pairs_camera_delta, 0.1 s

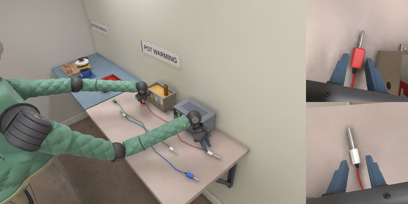R 327 272 1276, 43 87 24, -67 49 -56, 33. L -84 -8 1779, 0 50 87, 82 -50 29, 31. Camera 1967, -10 -81 -58

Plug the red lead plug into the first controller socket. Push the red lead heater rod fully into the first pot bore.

R: position x=+13 y=+18 z=+9 rotation rx=+0.0 ry=-0.3 rz=-0.2 | L: position x=+1 y=+5 z=+10 rotation rx=-0.3 ry=+0.3 rz=+0.6
